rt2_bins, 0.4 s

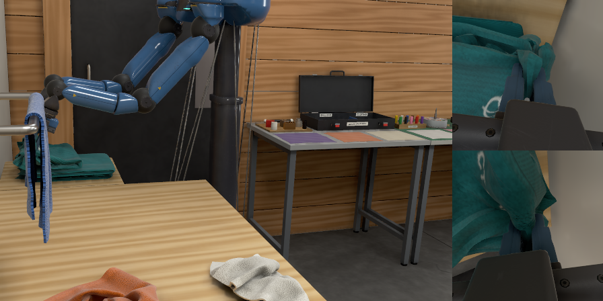R 715 -18 935, 40 -2 -92, 91 -5 40, 15. L 724 176 933, 40 -2 -92, 92 -4 40, 13. Base. Camera 844 2135 1384, -40 -88 -23, -91 41 4

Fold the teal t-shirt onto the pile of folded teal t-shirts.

0 151 127 124 128 115 128 232 150 127 124 127 114 128 234 128 128 128
